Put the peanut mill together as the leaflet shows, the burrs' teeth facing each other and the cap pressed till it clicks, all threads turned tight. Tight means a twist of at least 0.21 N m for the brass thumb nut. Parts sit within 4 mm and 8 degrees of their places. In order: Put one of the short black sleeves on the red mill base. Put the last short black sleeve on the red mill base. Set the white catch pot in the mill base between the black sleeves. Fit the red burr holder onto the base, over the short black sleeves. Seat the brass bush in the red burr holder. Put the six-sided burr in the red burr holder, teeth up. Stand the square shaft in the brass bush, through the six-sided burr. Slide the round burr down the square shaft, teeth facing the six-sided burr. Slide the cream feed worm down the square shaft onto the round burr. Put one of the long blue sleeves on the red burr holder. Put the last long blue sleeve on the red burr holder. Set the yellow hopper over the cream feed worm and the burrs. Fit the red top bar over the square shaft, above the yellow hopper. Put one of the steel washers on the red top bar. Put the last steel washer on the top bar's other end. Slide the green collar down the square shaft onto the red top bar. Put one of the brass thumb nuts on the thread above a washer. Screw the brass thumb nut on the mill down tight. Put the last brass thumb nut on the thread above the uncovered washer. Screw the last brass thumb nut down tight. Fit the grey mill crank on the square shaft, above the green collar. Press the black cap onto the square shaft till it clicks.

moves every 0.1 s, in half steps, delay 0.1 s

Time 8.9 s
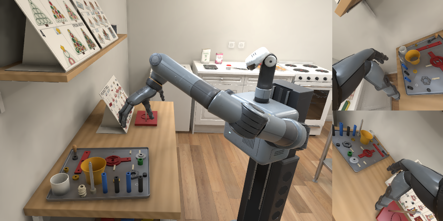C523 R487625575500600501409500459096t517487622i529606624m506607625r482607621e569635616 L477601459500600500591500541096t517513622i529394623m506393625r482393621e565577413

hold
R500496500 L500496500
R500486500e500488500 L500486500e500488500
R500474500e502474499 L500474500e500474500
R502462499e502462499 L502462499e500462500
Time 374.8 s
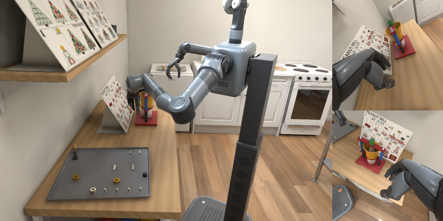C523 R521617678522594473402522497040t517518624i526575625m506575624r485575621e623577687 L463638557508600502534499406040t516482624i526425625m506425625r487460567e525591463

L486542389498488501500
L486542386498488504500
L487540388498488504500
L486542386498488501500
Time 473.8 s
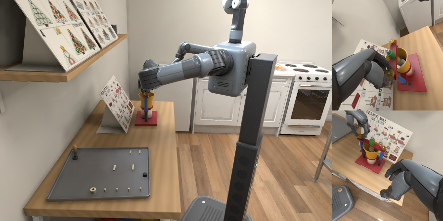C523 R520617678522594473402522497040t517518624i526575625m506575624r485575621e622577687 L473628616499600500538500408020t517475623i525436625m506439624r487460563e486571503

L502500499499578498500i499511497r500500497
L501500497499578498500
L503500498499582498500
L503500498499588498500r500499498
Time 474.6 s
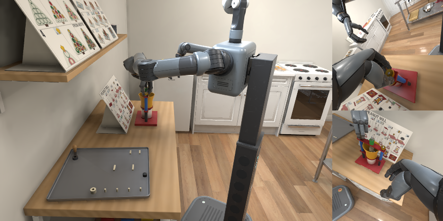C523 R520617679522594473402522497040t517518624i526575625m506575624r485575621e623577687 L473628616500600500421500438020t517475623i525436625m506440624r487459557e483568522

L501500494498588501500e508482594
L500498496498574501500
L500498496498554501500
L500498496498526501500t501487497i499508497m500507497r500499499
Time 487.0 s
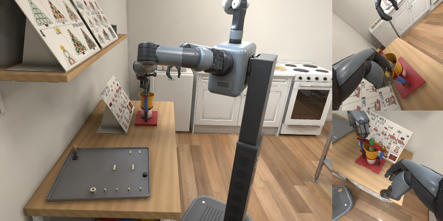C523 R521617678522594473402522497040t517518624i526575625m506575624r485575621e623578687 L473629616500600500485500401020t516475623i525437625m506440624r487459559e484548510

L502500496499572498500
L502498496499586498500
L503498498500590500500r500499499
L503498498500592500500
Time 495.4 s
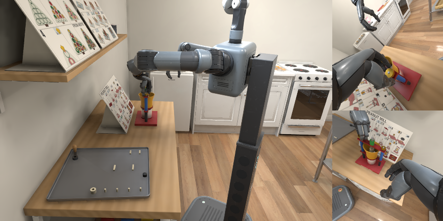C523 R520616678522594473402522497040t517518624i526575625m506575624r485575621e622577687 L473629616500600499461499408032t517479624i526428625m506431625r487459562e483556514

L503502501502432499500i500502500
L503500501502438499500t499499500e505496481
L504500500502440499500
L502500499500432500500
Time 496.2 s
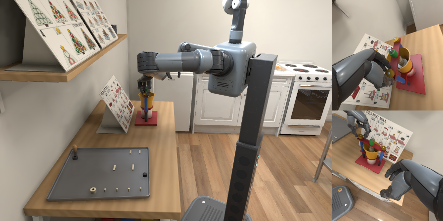C523 R521617678522594473402522497040t517518624i526575625m506575624r485575621e622578687 L473629616501600500566499425029t516476624i526431625m506431625r487460566e484557508

L500500500498396501500e494534574
L500500500498402501500t501498500
L498500501498420501500e501518570
L500502500498444501500t501498500
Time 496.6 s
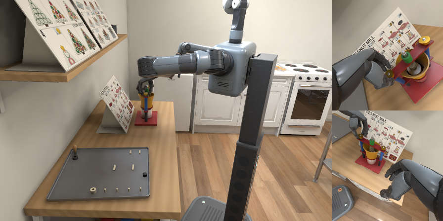C523 R521617678522594473402522497040t517518624i526575625m506575624r485575621e622577687 L473629616500600501599500489030t517477623i526431625m506431625r487460566e483565521

L500500500497472502500t501497500
L501500497
hold
L499500498499500498500t501496500
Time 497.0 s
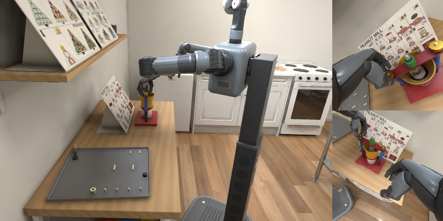C523 R521617678522594473402522497040t517518624i526575625m506575624r485575621e623577687 L473629616499600500600501507030t517477624i526431625m506431625r487460566e483566528

Lt500496500
hold
Lt500498500i500505500m500505500
L499500498500504500500i499506500
L499500498500508500500t500499500i499506500m500505500
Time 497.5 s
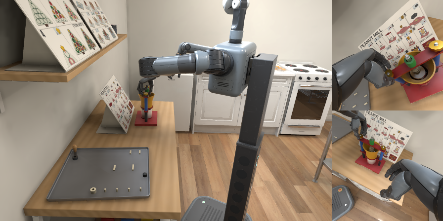C523 R521617678522594473402522497040t517518624i526575625m506575624r485575621e623577687 L473629616500600499600500507029t517477624i525431625m506431625r487460566e483566528

L499500498500512500500i499506500m500506500
L499500498500520500500i500501500m500505500
L500500500500534500500t500498499m500506499
L500500500500550500500t500493499i500504499m500501499
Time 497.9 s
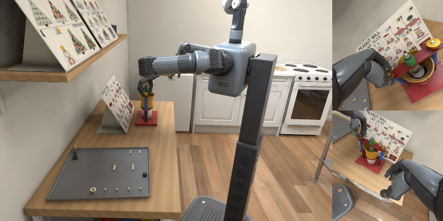C523 R521617678522594473402522497040t517518624i526575625m506575624r485575621e622577687 L472629616500600499600500497024t517478624i525437625m506438625r487460566e483566526

L501500502500570500500t500487497i499509498m500503498r500499499e499474442
L503500501502586499500t501482496i499511497m500505498r500500497
L503500501502592499500t501481495m500506497
L502500499500592500500t502480495i499512496m500507497r500500497
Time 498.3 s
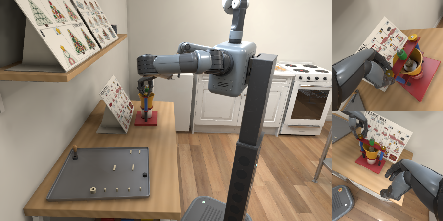C523 R521617678522594473402522497040t517518624i526575625m506575624r485575621e622578687 L473629616500600499581500441021t517475624i525437625m506439624r487460564e483560511

L502500499499592498500t502479495m500508497r500500497e505458466
L502500499501588497500i499513496r500500497
L502500499502574499500r500500497e501446506
L502500499502564499500
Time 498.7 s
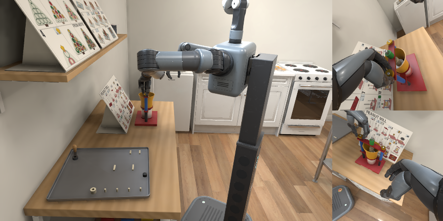C523 R520617678522594473402522497040t517518624i526575625m506575624r485575621e623577687 L473629616500600499533499406020t517475624i525437625m506439624r487460561e484553507

L499500498499558498500t502480494r500499497
L500500500499558498500e496498521
L500500500500560500500e495542510
L499500498500564500500r500499499
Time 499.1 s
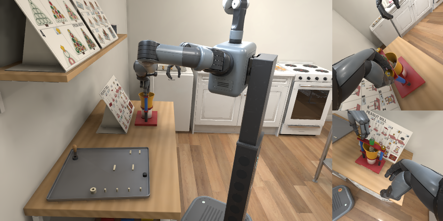C523 R521617678522594473402522497040t517518624i526575625m506575624r485575621e623578687 L473629616500600500488500401020t517475624i525437625m506439625r487459558e484547511

L501500497499576498500
L502500499497586499500
L502500499497592499500
L501500497499594498500
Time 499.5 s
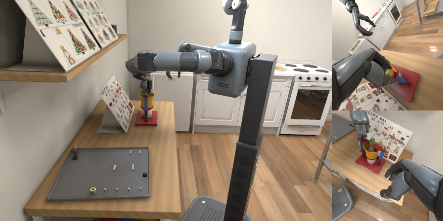C523 R521617678522594473402522497040t517518624i526575625m506575624r485575621e623578687 L473629616500600500436500423020t517474624i525436626m506439625r487458557e482558518

L501500497499594498500e509518595
L501500497498590501500
L501500497498578501500e516498584
L501500497498560501500
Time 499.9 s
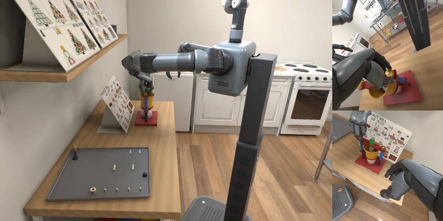C523 R520617678522594473402522497040t517518624i526575625m506575624r485575621e623577687 L474629616501600501402501482020t517474624i525436626m506439625r487458557e484563537

L499500498498532501500
L499498498498510501500
hold
hold
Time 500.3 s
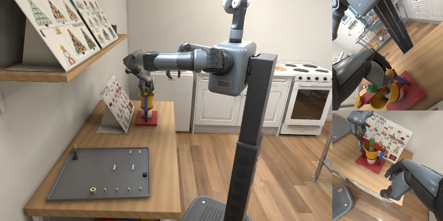C523 R521617678522594473402522497040t517518624i526575625m506575624r485575621e623577687 L474629616501600500400501510020t517474624i525436626m506439625r487458557e486563545

hold
L499500498498498501500t502482495r500499499
L499500498498490501500t501491498i499506498m500504498
L499500498500480500500t500501500i500499500m500499500r500501500
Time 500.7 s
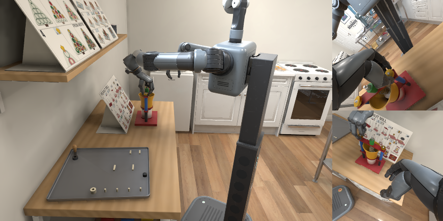C523 R521617678522594473402522497040t517518624i526575625m506575624r485575621e623577687 L474629616501600499400501508020t517475624i525437626m506439625r486458557e486563545

L500500500500462500500r500501501e490494464
L500500500500442500500t500501500i500498500m500499500
L500500500500420500500t501501500i500498500m500498500e484488421
L500498500500404500500t501503500i500497500m500497500
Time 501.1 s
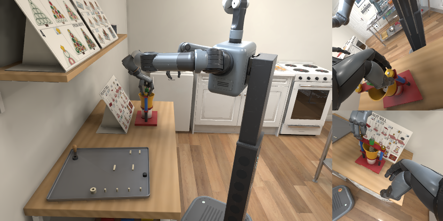C523 R521617679522594473402522497040t517518624i526575625m506575624r485575621e623577687 L473629616500600499404500474025t516477624i525434626m506437625r487458557e484562537

L499498498502396499500t501503499i501494499m500493499r500501504e493470401
L502500499503398501500t500501500i500496499m500493499r500501505
L501500502503410501500t500498500i500498499m500496500r500501505
L501498502502424499500t500497500r500500506e506448461
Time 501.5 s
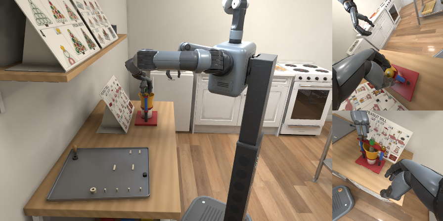C523 R520617678522594473402522497040t517518624i526575625m506575624r485575621e622578687 L473629616500600499448499414033t517479624i526429625m506430624r487459561e482556518

L501498502502432499500i500501500
L501500502503438501500m500501500r500500503
L503500501501442502500e505480485
L504500500500444500500r500500501e501522476
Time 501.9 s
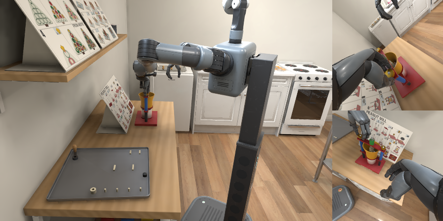C523 R521617678522594473402522497040t517518624i526575625m506575624r485575621e622577687 L473629616500600499497499400030t517477623i526430625m506430625r487459566e484545512

L502502499502440499500t500499500e500554469
L499502498503428501500
L498500501501416502500t500498500
L499498503501408502500t500499500
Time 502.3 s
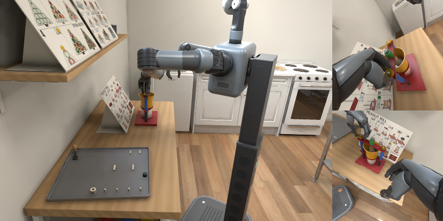C523 R520617678522594473402522497040t517518624i526575625m506575624r485575621e622578687 L473629615501600499546499411029t517476624i526430625m506431625r487459567e484553507

L499498503501400502500
L499500503500396500500e493530568
L498500501498400501500t500499500
L500500500497414502500
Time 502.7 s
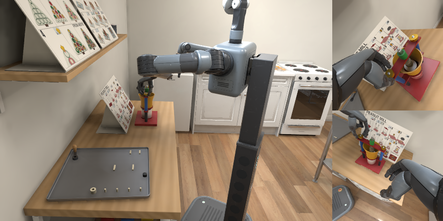C523 R521617678522594473402522497040t517518624i526575625m506575624r485575621e622577687 L472629616501600500594499466030t516477624i526430625m506431625r487459567e483561516

L500502500498432501500e503518562
L500500500498460501500t500498500
Lt501497500
L501500497
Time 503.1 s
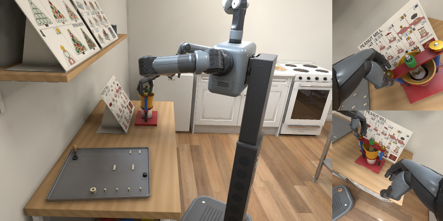C523 R521617679522594473402522497040t517518624i526575625m506575624r485575621e623577687 L472629616499600500600501507030t516477624i526430625m506431625r487459567e483565528

hold
Li500502500m500503500
L500502500499502498500i500505500m500505500
L500502500499506498500t500499500m500505500
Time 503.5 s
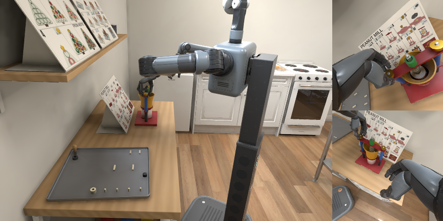C523 R521617678522594473402522497040t517518624i526575625m506575624r485575621e623577687 L473629616500600499600500507028t517476624i526431625m506432625r487459567e483565528

L499500498499512498500i500505500m500505500
L499500498500518500500i500505500m500505500
L500500500500528500500i500501500m500505500
L500500500500542500500m500506500
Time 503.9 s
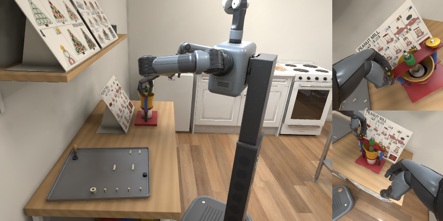C523 R521617678522594473402522497040t517518624i526575625m506575624r485575621e623577687 L472629616500600499600500496024t517477624i525436625m506438625r487459567e483565526

L503502501500562500500t500491498i500504499m500502499r500500499e498478452
L503502501502580499500t501484496i499508498m500504497r500500497
L503500501501590497500t501479494i499511497m500506496
Re500498500 L503500501501594497500t501480494i499511496m500508496r500500497e507472442
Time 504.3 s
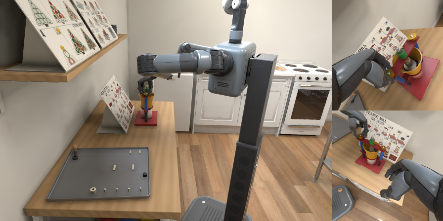C523 R520617678522594473402522497040t517518624i526575625m506575624r485575621e622578687 L473629616500600499585499447021t517475624i525436625m506439624r487459565e483561516

L503500501502592499500t501481495r500500497
L503500501502590499500i499512496r500500497
L504500500501580497500r500500497e502444503
L504500500501566497500
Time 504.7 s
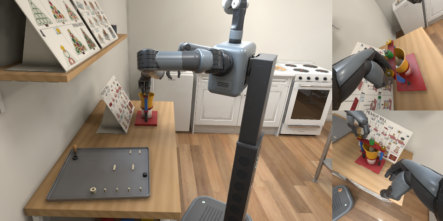C523 R520617678522594473402522497040t517518624i526575625m506575624r485575621e622577687 L473629616500600499532499405020t517474623i525436625m506439624r487459562e484554507

L502500499501560497500r500500497
L502498499500558500500
L502498499500558500500e495534510
L502500499500560500500t503481495r500499498e493570507
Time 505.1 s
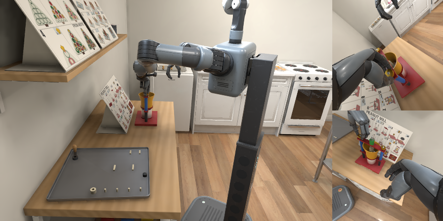C523 R521617678522594473402522497040t517518624i526575625m506575624r485575621e623578687 L473629616500600499486499401020t516474624i525436625m506439624r487459558e484546511

L503500498500572500500e495572522
L503500498499584498500
L503500498499590498500r500499499
L502498496500592500500
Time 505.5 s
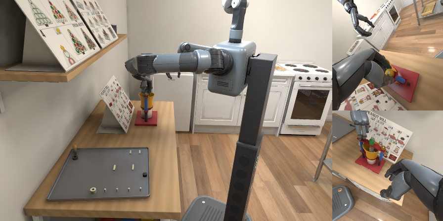C523 R520617678522594473402522497040t517518624i526575625m506575624r485575621e623577687 L473629616501600499435500424020t517474624i525436625m506439624r487458557e483560517

L502498496500594500500e507516587
L502498496500592500500
L502498496500582500500e515496585
L502498496498568501500
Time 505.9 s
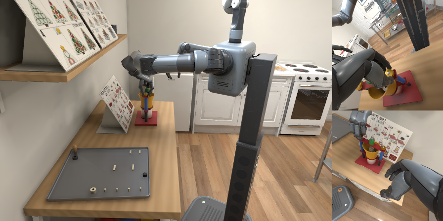C523 R520617679522594473402522497040t517518624i526575625m506575624r485575621e623577687 L474629616502600500401502484020t517474624i525436625m506439624r486458556e484565535

L502498496498544501500
L501498494498518501500
hold
hold
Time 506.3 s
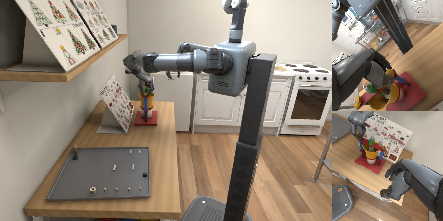C523 R520617679522594473402522497040t517518624i526575625m506575624r485575621e623577687 L474629616502600499401502511020t517475624i525436625m506440624r486458556e486564545

L501498497500500500500
hold
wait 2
L502498499500500500500
hold
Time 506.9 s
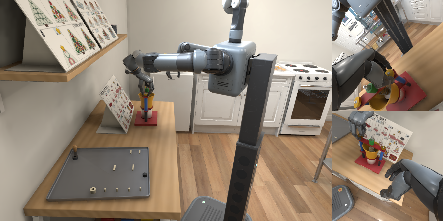C523 R520617678522594473402522497040t517518624i526575625m506575624r485575621e623577687 L474629616503600500401503511020t517475624i525436625m506440624r486458556e486564546

hold
hold
L501498497498488504500t502483496i499510498m500506498
L502498496498476504500t501493499i500504499m500502499
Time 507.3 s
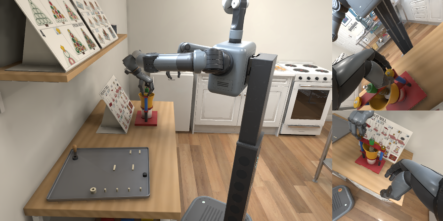C523 R520617678522594473402522497040t517518624i526575625m506575624r485575621e622577687 L474629616503600500401503510020t517475624i525436625m506440624r486458556e487564546

L502498496499460503500t500501500i500500499m500500499
L501500497501440502500t501501500i500498500m500499500
L499500498501418502500t501501500i500497500m500498500e484492416
L498500497500402500500t501501499i500497500m500497500
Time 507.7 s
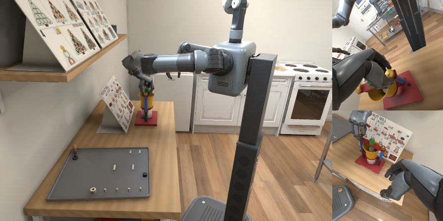C523 R520617679522594473402522497040t517518624i526575625m506575624r485575621e623577687 L474629616501600499403501474024t516478624i525435625m506439624r486458556e484565537

L499498498500396500500t501502500i500497500m500496500e493476401
L499500498500396500500
L497498499501408502500t501500500i500498500e502454431
L498500501501418502500t500499500
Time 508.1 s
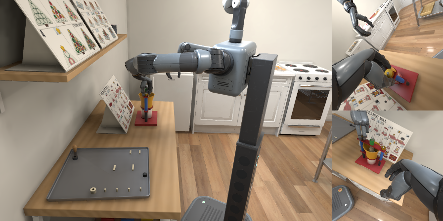C523 R521617678522594473402522497040t517518624i526575625m506575624r485575621e623577687 L473630616501600498448499415030t517479624i525432625m506434624r486458556e483560517

L498498501501424502500e506448468
L500498500503432501500t500499500r500500501
L503498501503438501500t500499500m500498500r500501503e505504474
L504500500503436501500t500498500m500497500r500501505
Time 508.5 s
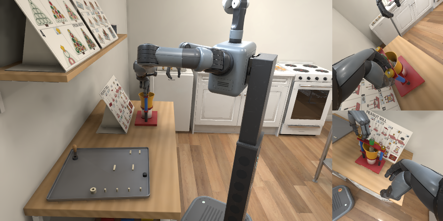C523 R521617678522594473402522497040t517518624i526575625m506575624r485575621e622577687 L473630616501600498500498400029t517478624i526431624m506434624r486458557e484549510

L501500497503428501500r500501505
L500498500501420502500r500501506
L501498502501410502500r500501505
L501500502501402502500t500499500r500501504
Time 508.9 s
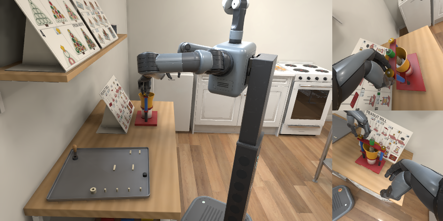C523 R520617678522594473402522497040t517518624i526575625m506575624r485575621e622578687 L473629616501600499554498416029t517477624i526431624m506431624r487459563e484557506

L500500500501398502500
L500500500499398503500e495528576
L500500500498408501500
L500500500498426501500
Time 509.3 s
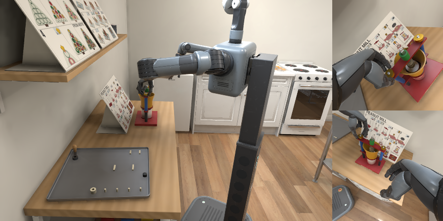C523 R521617678522594473402522497040t517518624i526575625m506575624r485575621e623577687 L473629616500600500599500485030t517477624i526431624m506431624r487460566e483567522

L502502499497450499500
L502502499497478499500
Lt500498499
hold
